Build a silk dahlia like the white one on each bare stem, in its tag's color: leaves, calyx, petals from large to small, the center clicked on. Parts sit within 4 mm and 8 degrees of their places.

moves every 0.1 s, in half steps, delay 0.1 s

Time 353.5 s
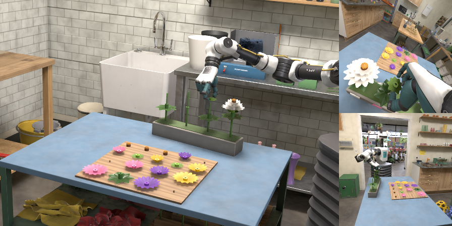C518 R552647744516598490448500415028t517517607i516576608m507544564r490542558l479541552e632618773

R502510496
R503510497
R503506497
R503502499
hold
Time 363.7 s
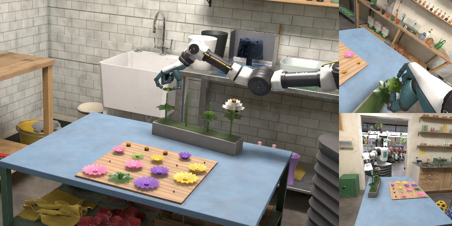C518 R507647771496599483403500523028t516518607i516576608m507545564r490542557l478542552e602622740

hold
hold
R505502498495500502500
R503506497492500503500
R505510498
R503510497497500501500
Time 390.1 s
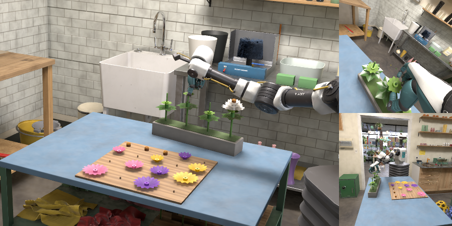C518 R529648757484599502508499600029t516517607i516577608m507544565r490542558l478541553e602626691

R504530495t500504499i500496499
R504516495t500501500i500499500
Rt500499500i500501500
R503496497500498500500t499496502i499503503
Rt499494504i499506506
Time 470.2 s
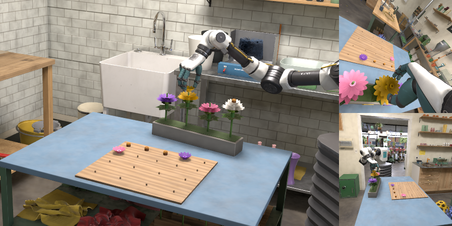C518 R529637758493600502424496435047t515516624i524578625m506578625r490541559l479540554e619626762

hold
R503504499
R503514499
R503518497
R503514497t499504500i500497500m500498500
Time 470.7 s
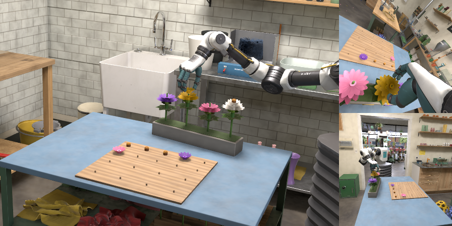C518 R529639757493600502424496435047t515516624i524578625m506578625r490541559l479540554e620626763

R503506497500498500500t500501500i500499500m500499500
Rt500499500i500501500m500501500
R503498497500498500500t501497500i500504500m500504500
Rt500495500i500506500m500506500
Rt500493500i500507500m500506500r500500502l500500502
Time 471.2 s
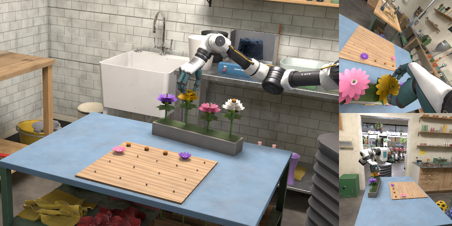C518 R529641757493600502425496434050t515514624i524579626m506580625r490541559l479540554e621627763

Rt500495500r500499505l500498503
Ri500502500
R503484499r500499503l501499503
R503462497r500500502
R501452474500504500500r500500502
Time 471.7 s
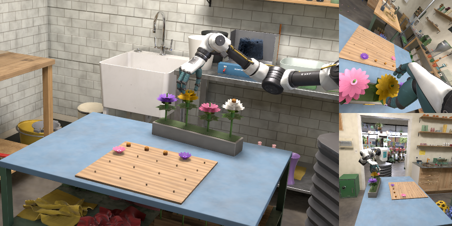C518 R529640758493600502425496434063t515508624i524586626m506585625r490540564l479539558e621626763

R499462436500510500500l500500501
R497480397499518497500
R497496373499522497500
R495502361498524499500
R495504359498526499500
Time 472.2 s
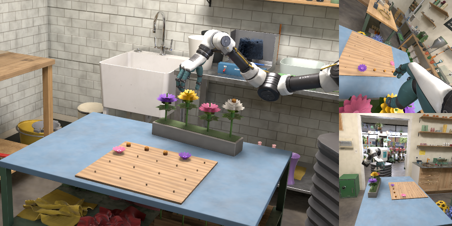C518 R528634740494600502418496443063t515508624i524586626m506585625r490540566l478539559e615632755

R495502361496526498500
R495502361497524497500
R497528382499524497500
R497572415499528497500
R501612454499530497500
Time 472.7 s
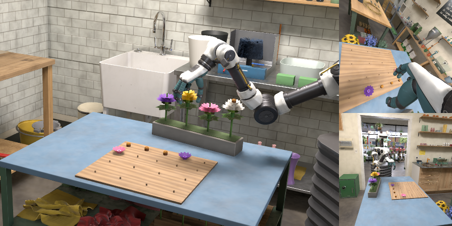C518 R527639704496600501407497464063t515508624i524586626m506586625r490540566l478539559e605646722

R502628486498528499500
R503632499498524499500
R502630501498522499500
R502612496499520497500
R503584495500516500500
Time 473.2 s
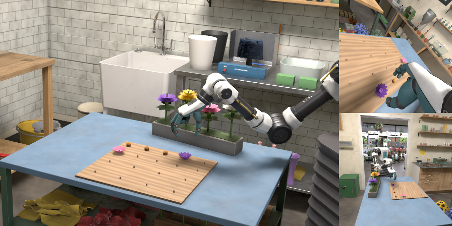C518 R527672701498600500401498486063t515508624i524586626m506586625r490540566l478539559e618663714

R502548496
R503520499
R502502501500502500500
hold
hold
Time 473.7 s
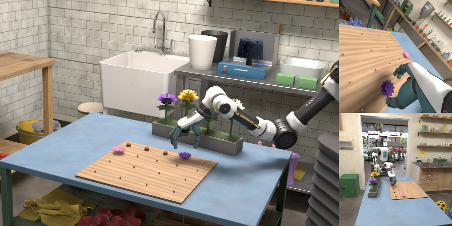C518 R527681700499600500400499492063t515508624i524586626m506586625r490540566l478539559e623668712

R503508499
R503520499
R503528499
R503526499
R503522499
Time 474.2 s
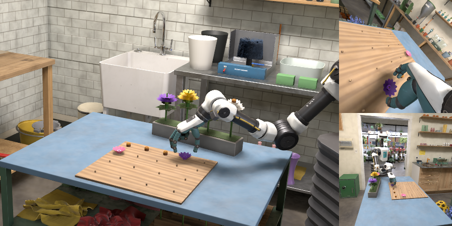C518 R527685700499600500400499492063t515508624i524586626m506586625r490540566l478539559e624669712

R503518499t500506500i500494500m500494500
R503508497500498500500t500512500i500488500m500488500
Rt500512500m500488500
Rt500503500i500499500m500499500
Rt500505499i499501499m500500499r500500497l501501498
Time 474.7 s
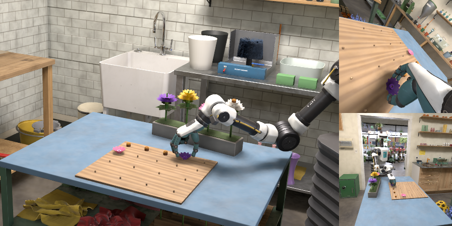C518 R527690700499600500400499492047t515515625i524577626m506577626r490540566l478539559e625670712

hold
Rt500506499i499496499m500496499r500500497l501500497
Ri500496500r500500497l500500498
Rl500500498
Rr500501497l500501498
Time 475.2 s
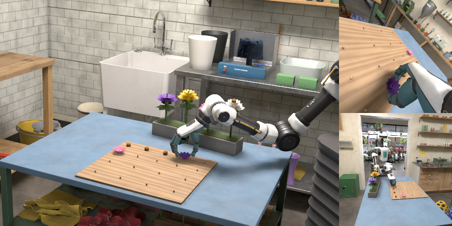C518 R527690700499600500400499492047t515516624i524578625m506578625r490540562l479539556e625670712

R503486499
R503466499
R501438498
R501412498
R500394500
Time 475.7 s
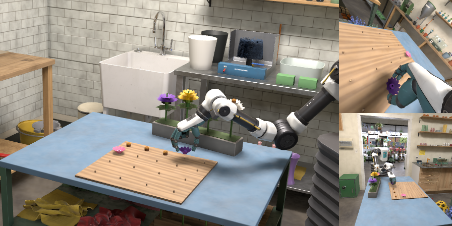C518 R527682700499600500400499492047t515516624i524578625m506578625r490541560l479540554e624668712

R499386502
R491392511500502500500
R478396525
R458406543500502500500
R439412560500504500500
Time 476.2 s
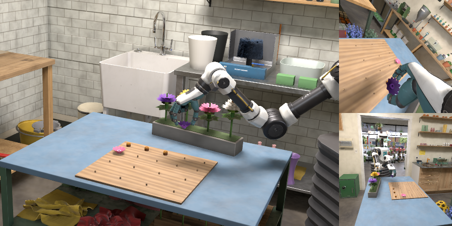C518 R523656704499600500400499493047t515516624i524578625m506578625r490541560l479540554e612658712

R426422574500506500500
R419428581502508501500
R422436579502506501500
R434448567501506503500
R445456558
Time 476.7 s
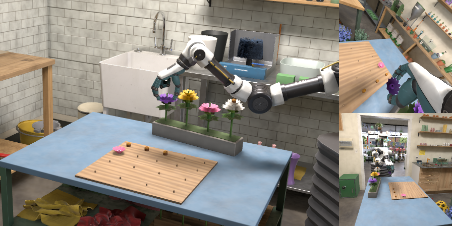C518 R504638723500600500400500497047t515516624i524578625m506578625r490541560l479540554e597633715

R457464551501504503500
R474476541
R488488532502504501500
R494492528
R495490526
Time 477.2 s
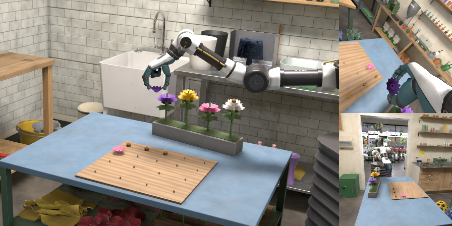C518 R495633734500600499400500501047t515516624i524578625m506578625r490541560l479540554e591613715

R496490529501502503500
R496490529
R496490529502504501500
R498492528
R510498535500502500500
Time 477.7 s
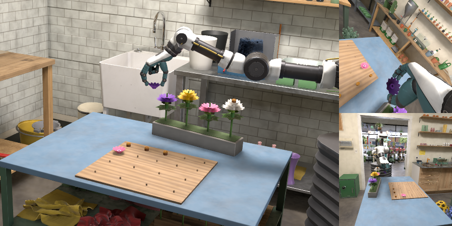C518 R492631742499600500400499503047t515516624i524578625m506578625r490541560l479540554e591602717

R524508544500502500500
R531516552
R532516554502504501500
R538520566499504502500
R555530582500506500500
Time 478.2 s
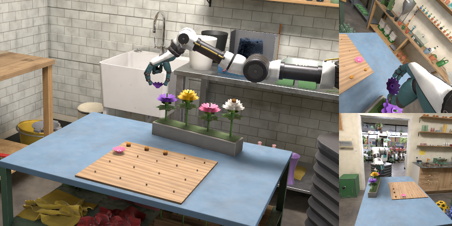C518 R497634754499600500400499505047t515516624i524578625m506578625r490541560l479540554e592605723

R556532583
R547524566500504500500
R529512538
hold
hold
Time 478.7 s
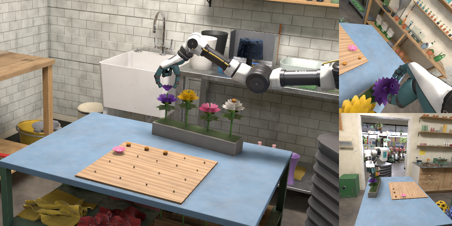C518 R506641771499600500400499508047t515516624i524578625m506578625r490541560l479540554e599619737

hold
hold
hold
hold
R507496499
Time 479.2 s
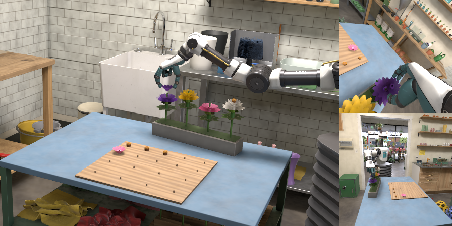C518 R506641771499600500400499508047t515516624i524578625m506578625r490541560l479540554e599619737

hold
R507498499
hold
R505496498
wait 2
R504502495
